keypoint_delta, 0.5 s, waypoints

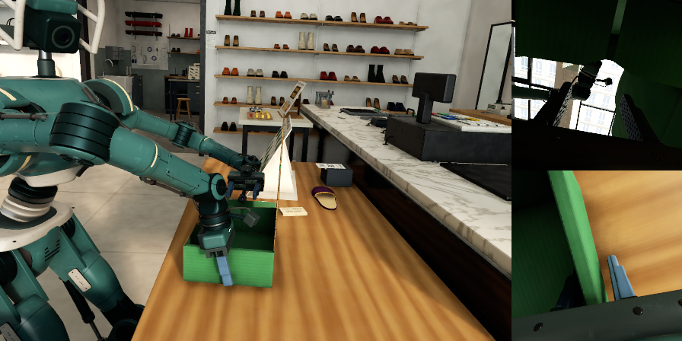R -39 462 791, 24 97 -4, -10 -1 -100, 30. L -23 365 1076, -11 12 -99, 99 -3 -12, 65. Base. Camera 484, 1 26 96, 100 -5 0

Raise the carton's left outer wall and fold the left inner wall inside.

R506418514500500554490502453 L525469547391579537523588538
